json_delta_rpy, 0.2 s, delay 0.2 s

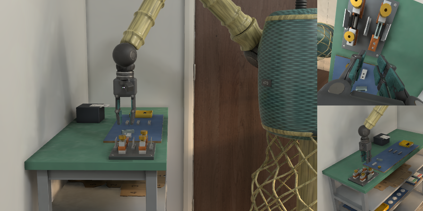R 759 -67 103, 0 0 -100, 92 -40 0, 32. Camera 1219 1398 394, -37 -92 -16, -93 37 0

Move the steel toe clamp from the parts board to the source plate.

{"arm": {"position": {"x": -12.0, "y": -27.2, "z": -21.2}}}
